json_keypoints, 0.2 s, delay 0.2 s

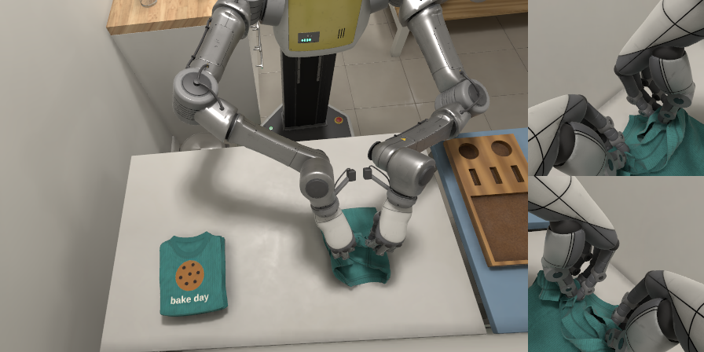R 761 -46 98, -4 9 -99, 97 26 -1, 0, tips 19 50 130, 22 65 135, 6 63 135, -11 58 132. L 762 40 99, -3 -10 -99, -97 25 1, 0, tips 19 -52 130, 27 -62 136, 7 -63 136, -11 -56 131. Base. Camera 964 -202 938, -45 -4 -89, 8 99 -8
{"right": {"points": [765.2, -57.5, 217.3, 751.1, -48.7, 98.1, 770.4, -43.5, 97.8], "thumb": [18.7, 49.6, 130.5], "index": [21.6, 64.7, 135.1], "middle": [5.7, 63.5, 135.2], "ring": [-11.0, 57.8, 131.6]}, "left": {"points": [765.3, 51.2, 218.3, 751.8, 42.2, 98.9, 771.2, 37.2, 98.8], "thumb": [19.1, -52.2, 130.4], "index": [26.6, -62.4, 136.1], "middle": [7.1, -63.4, 135.6], "ring": [-11.0, -55.8, 131.1]}, "base": [0.0, 0.0, 0.000]}

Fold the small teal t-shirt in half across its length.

{"right": {"points": [798.8, -57.5, 190.2, 785.5, -48.7, 70.8, 804.8, -43.5, 70.7], "thumb": [22.7, 80.6, 111.5], "index": [21.3, 38.7, 123.0], "middle": [5.6, 49.9, 128.6], "ring": [-11.0, 57.7, 131.6]}, "left": {"points": [798.9, 51.5, 190.5, 786.2, 42.3, 71.1, 805.6, 37.3, 71.2], "thumb": [23.1, -83.4, 110.8], "index": [20.6, -35.2, 122.9], "middle": [6.1, -48.3, 128.5], "ring": [-11.0, -55.5, 130.9]}, "base": [0.1, 0.0, 0.000]}
